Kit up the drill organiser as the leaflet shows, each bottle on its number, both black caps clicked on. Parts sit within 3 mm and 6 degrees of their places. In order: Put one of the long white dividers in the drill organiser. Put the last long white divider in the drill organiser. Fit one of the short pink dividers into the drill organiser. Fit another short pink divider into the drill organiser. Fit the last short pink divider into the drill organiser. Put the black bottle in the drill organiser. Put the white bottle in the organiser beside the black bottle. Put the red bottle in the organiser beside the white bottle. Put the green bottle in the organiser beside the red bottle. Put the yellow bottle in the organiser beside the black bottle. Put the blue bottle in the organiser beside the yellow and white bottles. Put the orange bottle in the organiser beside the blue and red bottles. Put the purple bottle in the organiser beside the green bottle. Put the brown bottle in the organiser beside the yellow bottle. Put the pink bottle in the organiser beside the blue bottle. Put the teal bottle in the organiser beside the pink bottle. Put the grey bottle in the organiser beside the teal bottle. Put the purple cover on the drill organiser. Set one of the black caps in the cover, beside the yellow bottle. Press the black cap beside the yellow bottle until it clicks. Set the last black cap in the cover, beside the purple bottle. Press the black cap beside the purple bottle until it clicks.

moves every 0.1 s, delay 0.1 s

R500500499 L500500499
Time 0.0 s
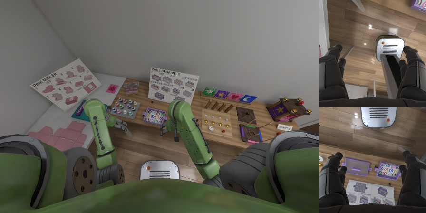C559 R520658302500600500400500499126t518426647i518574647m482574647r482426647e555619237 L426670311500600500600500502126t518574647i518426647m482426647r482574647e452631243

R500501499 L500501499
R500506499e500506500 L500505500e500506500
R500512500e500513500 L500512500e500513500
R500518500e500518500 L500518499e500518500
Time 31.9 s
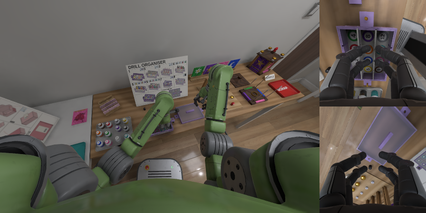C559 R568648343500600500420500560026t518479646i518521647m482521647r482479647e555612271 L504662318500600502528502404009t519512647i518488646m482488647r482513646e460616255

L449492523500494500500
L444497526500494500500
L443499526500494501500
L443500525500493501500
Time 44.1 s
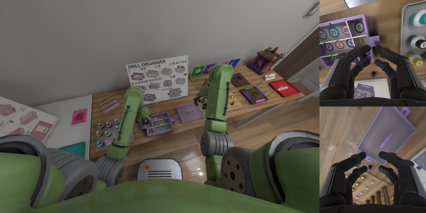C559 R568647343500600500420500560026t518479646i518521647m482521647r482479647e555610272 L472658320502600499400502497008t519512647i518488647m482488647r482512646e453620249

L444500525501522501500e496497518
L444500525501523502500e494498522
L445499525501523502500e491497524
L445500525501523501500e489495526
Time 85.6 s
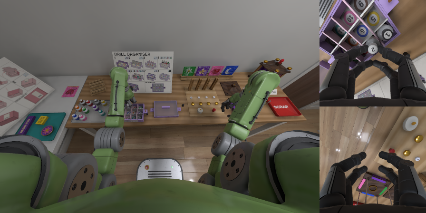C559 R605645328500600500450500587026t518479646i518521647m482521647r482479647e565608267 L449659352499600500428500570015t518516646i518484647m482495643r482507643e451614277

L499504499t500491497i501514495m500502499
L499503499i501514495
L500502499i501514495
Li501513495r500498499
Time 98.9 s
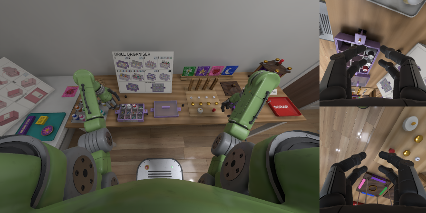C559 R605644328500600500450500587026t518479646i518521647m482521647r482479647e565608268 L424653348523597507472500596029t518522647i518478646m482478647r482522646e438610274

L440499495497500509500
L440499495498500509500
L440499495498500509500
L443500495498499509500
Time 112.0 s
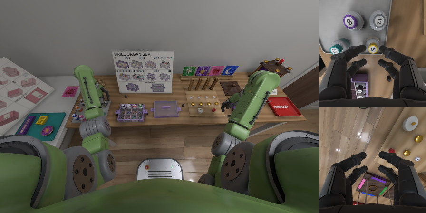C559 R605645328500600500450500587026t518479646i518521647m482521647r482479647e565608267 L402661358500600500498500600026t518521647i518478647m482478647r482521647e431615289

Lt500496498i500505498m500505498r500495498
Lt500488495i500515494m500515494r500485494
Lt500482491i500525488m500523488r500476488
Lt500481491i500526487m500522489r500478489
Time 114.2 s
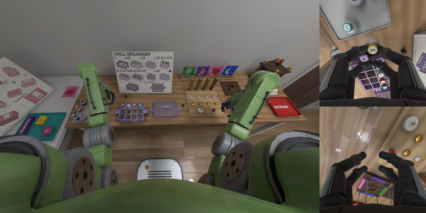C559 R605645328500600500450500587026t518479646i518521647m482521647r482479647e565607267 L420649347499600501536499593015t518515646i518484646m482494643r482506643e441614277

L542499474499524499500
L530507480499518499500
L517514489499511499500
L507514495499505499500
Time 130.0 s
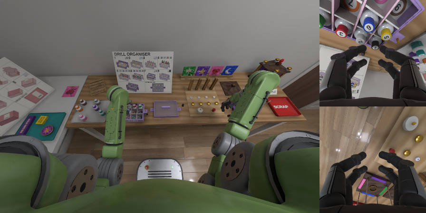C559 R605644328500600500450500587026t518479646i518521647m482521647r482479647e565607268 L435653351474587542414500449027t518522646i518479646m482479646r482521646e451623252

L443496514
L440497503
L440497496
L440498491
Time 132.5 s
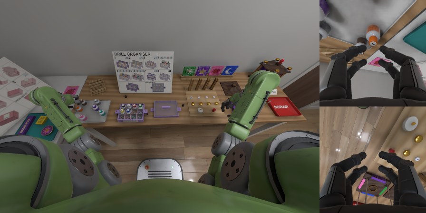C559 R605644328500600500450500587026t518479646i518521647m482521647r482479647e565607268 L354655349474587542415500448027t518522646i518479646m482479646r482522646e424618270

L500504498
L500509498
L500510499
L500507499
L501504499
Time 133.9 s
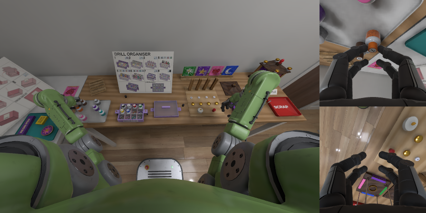C559 R605644328500600500450500587026t518479646i518521647m482521647r482479647e565607268 L354659349474587542415500448018t518517647i518482647m482483646r482516646e424620269

Lt500479490i500530485m500528486r500471485
Lt500474486i500536479m500533481r500467480
L500498499t500479489i500530484m500519489r500481489
L500491499t501480490i500529485m500518491r500483491
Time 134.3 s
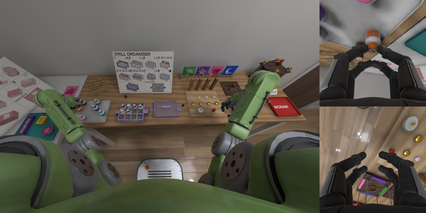C559 R605644328500600500450500587026t518479646i518521647m482521647r482479647e565607268 L354659349474587542415500448014t518514646i518484646m482494642r482504641e424620269

L502482499t501481492i500527487m500516493r500485493
L509473501t500482492i500526488m500515493r500486493
L519469505i500525488m500514493r500486493
L535473511t500484493i500523490m500512494r500488494
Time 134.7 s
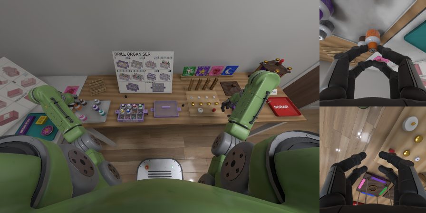C559 R605644328500600500450500587026t518479646i518521647m482521647r482479647e565607267 L356651349474587542415500448014t518515646i518484646m482494643r482505642e425618270

L549483516t500485494i500521491m500510495r500490495
L556491518t500486495i500520492m500509496r500491496
L558497518t500487495i500519493m500508497r500492497
L559499517t500488495i500518493m500507497r500493497
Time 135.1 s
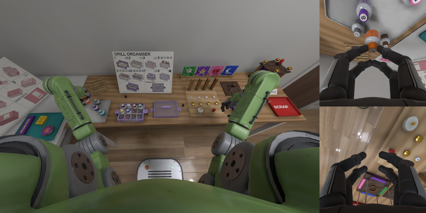C559 R605644328500600500450500587026t518479646i518521647m482521647r482479647e565607267 L377644357473587542415499448015t518515646i518484646m482494643r482505643e432617270

L559500516t500489496i500516494m500505498r500495498
L560500510t500491497i500513495m500502499r500497499
L560499503501501499500t500492497i500511496m500501499r500499499
L560500494t500493497i500510497m500499500r500501500
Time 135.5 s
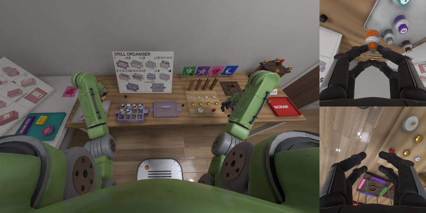C559 R605644328500600500450500587026t518479646i518521647m482521647r482479647e565607267 L403644362473587542415499448015t518515647i518484646m482493644r482506643e442617268

L560500487t500494498i500508498m500499501r500502501
L557500480m500499501
L555500474i500510497r500500501
L554501471i500509497
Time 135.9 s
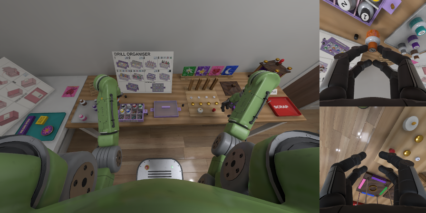C559 R605644328500600500450500587026t518479646i518521647m482521647r482479647e565607268 L428644356473586543414500448016t518515647i518483647m482491644r482507644e449619259

L551501471t500495498i500508497m500499500r500501500
L545504473t500496499i501506498m500497501r500503501
L538508478t500497499i501505498m500496501r500504501
L524513486
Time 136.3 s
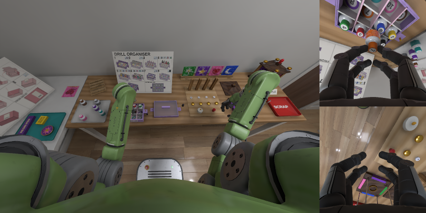C559 R605644328500600500450500587026t518479646i518521647m482521647r482479647e565607268 L449645345473586543414500448017t518516647i518483647m482490645r482509645e452619248

L511515493
L503511497t500495498i501507498m500501500r500499500
Lt500493497i501510496m500504498r500496498
Lt500492497i501511496m500506498r500495498
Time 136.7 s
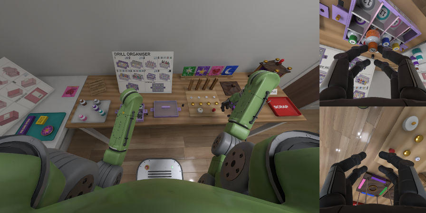C559 R605644328500600500450500587026t518479646i518521647m482521647r482479647e565607268 L454650343474586543414500448017t518516647i518483647m482488645r482510645e452620245

Lt500492497i501512496r500495498
Lt500491497i501513496m500505499r500495499
Li501513496m500503499r500497499
Lt500492497i501511496m500501499r500498499
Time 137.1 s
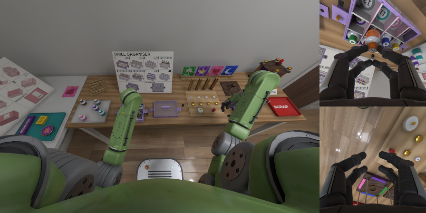C559 R605644328500600500450500587026t518479646i518521647m482521647r482479647e565607268 L454650343474586543414500448016t518515647i518484647m482493644r482506644e451620245

L499500499t500494498i501509497m500499500r500501500
Lt500495499i501507498m500497501r500503501
Lt500496498i501506498m500497501r500504501
Lt500496498i501505498m500497501r500504501
Li501505498m500497501r500503501
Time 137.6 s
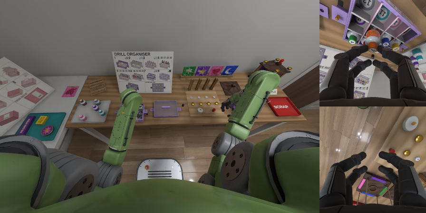C559 R605644328500600500450500587026t518479646i518521647m482521647r482479647e565607268 L454650342474586543414500448016t518516647i518483647m482490644r482508644e451620244

Lt500495499i501507498m500499501r500500501
L500500498t500492497i501512496m500505498r500495498
L500501497t500488495i501517493m500511495r500489495
L499503498t500490496i501515494m500508496r500492496
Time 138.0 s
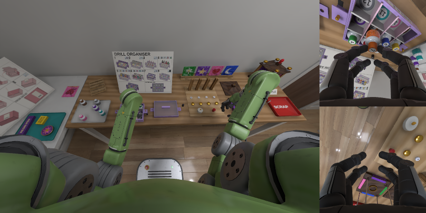C559 R605644328500600500450500587026t518479646i518521647m482521647r482479647e565607268 L454650342474586543414500448016t518515647i518483647m482489645r482509645e451620244

L499504499t500492497i501513495m500502499r500497499
L499505499i501512496m500501500r500499500
L500505499i501511496m500501500
L500505499t500493498i501511496m500501500r500499500
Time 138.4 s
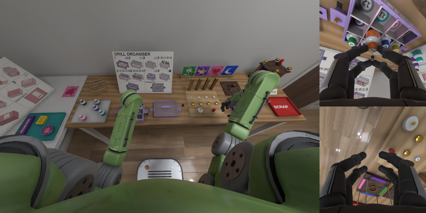C559 R605644328500600500450500587026t518479646i518521647m482521647r482479647e565607268 L454652342474586543414500449016t518515647i518484647m482493643r482506643e451620244

L500505499i501510497m500500501r500500501
L499505499t500494498i501509497
L499505499t500494498i501508497m500498500r500502500
L500506499t500496499i501507498m500497501r500503501
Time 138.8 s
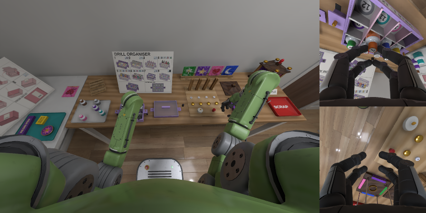C559 R605644328500600500450500587026t518479646i518521647m482521647r482479647e565607268 L454655342474586543414500449016t518515647i518483647m482492645r482507644e451621243

L500506499i501505499m500496501r500504501
L499505499t500497499i501505499m500496501r500504501
L499504499i501504499r500503501
L500504499i501504499m500498501
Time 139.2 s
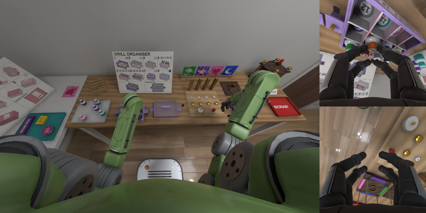C559 R605644328500600500450500587026t518479646i518521647m482521647r482479647e565607268 L454657342474587543414500448017t518516647i518483647m482488645r482510645e451622243

L500503499i501504499
Li501505498
Li501505498m500501500
Li501505499
Li501505499
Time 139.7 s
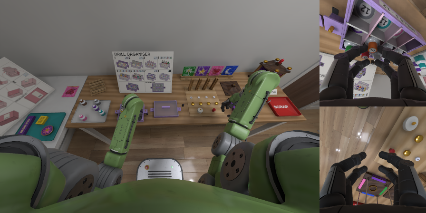C559 R605644328500600500450500587026t518479646i518521647m482521647r482479647e565607268 L454658342474586543414500448017t518516647i518483647m482487646r482512646e451622243

Lt500498499i501502499m500499500
L499499499t500501500i500500499m500499500
Li500499500m500498500r500501500
Lt500502500i500498500m500498500r500502500
Lt500502500i500498500m500497500r500503500
Lt500503500i500497500m500496500r500504500
Lt500505500i500496500m500494501r500508501
Li500498500
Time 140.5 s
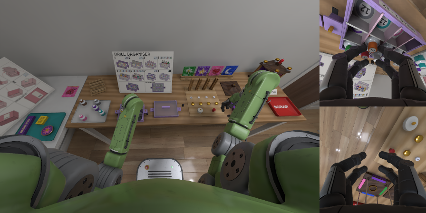C559 R605644328500600500450500587026t518479646i518521647m482521647r482479647e565607268 L454658342474587543414500448024t518519647i518479647m482483646r482515646e451622242

Lt500502499m500496500
Lr500503500
L499493500
L499485500
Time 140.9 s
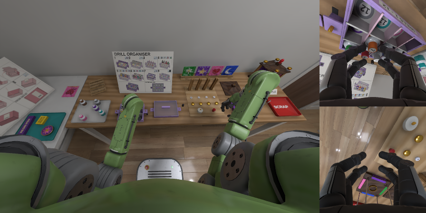C559 R605644328500600500450500587026t518479646i518521647m482521647r482479647e565607268 L454658342474587543414500449028t518522646i518478647m482478646r482521647e451622242

L490483508500497500500
L477485518500494500500
L463491525500491500500
L452496526500489500500
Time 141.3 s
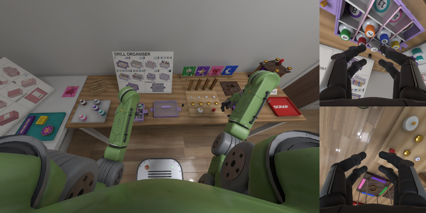C559 R605644328500600500450500587026t518479646i518521647m482521647r482479647e565607268 L447652348472587541417500444028t518522646i518478647m482478646r482522647e452620248

L443499518500488500500
L438499508501487500500
L437499500501486500500
L437499495501486501500
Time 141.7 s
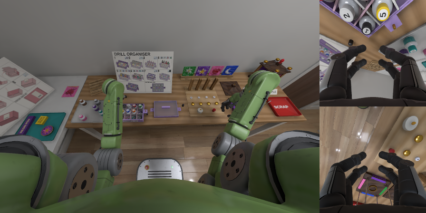C559 R605644328500600500450500587026t518479646i518521647m482521647r482479647e565607267 L423651354465587535429500429028t518522646i518478647m482478646r482522647e451619257

L437499493500486501500
L437500492500487501500
L442501493500488500500
L449502493500490500500
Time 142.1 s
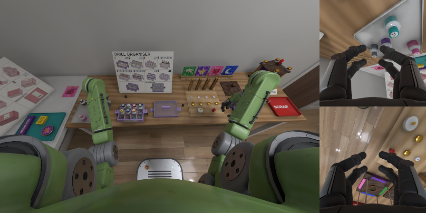C559 R605644328500600500450500587026t518479646i518521647m482521647r482479647e565607268 L396652351459587527444500417028t518522646i518478647m482478646r482522647e445619263

L463504495500493501500
L478508496500496501500
L490507497501498501500
L497503498
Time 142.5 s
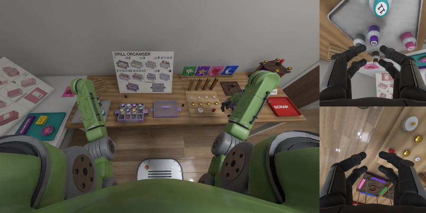C559 R605644328500600500450500587026t518479646i518521647m482521647r482479647e565607267 L382654349457587524452500412028t518522646i518478647m482478646r482522647e441618267

hold
hold
L500505499
L500510499
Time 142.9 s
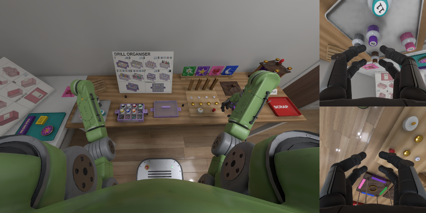C559 R605644328500600500450500587026t518479646i518521647m482521647r482479647e565607268 L382654349456587524452500412028t518522646i518478647m482478646r482522647e441619266

L500510499
L500508499
Le498514504
L500501499
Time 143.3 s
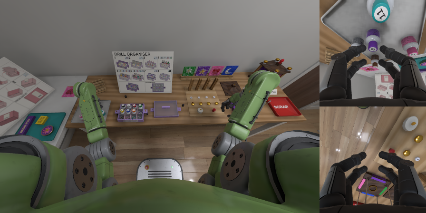C559 R605644328500600500450500587026t518479646i518521647m482521647r482479647e565607268 L382659349457587524452500412028t518522646i518478647m482478646r482522647e441620266

hold
hold
L500500499t500498500i500504499m500502500r500497500
L500501499t500496500i500506499m500504500r500495500
Lt500496500i500506500m500504500
